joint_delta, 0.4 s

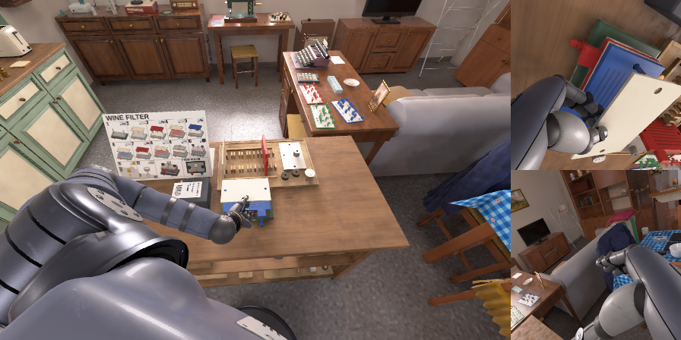R joints -10 46 64 126 82 -75 52, 407 -452 565, 61 63 -48, 78 -59 22, 96, tips 15 -12 123, 21 106 124, 4 106 125, -13 107 122, -28 104 102. L joints 16 59 -73 121 -15 -69 -83, 412 292 136, 96 21 -16, 16 2 99, 0, tips 15 -40 124, 24 -55 125, 6 -53 126, -10 -43 56, -22 -42 51. Torso joints 897. Base. Head 35 51. Camera 113 43 783, 52 36 -77, 57 -82 0

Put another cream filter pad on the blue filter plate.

L495489497477489512507500t502485494i498507497m499507497r500500500l500500500 B500500500
